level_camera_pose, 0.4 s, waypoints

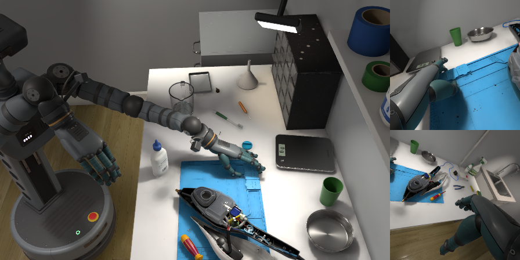R -258 725 578, 0 100 0, 82 0 -57, 96, tips 15 -12 123, 21 106 124, 4 106 125, -13 107 122, -28 104 102. L 97 1030 755, 18 90 -39, -98 20 2, 57, tips 21 -65 111, 27 -144 97, 4 -131 118, -15 -132 110, -39 -125 83. Camera 1027, -2 73 69, 100 3 0
R435681395500600500582500443096t500500500i500500500m500500500r500500500l500500500 L524757439518590461402520502057t500500500i500500500m500500500r500500500l500500500

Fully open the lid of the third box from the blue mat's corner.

L523758439517590461402519500053t499502503m499512505r498509505l501500500
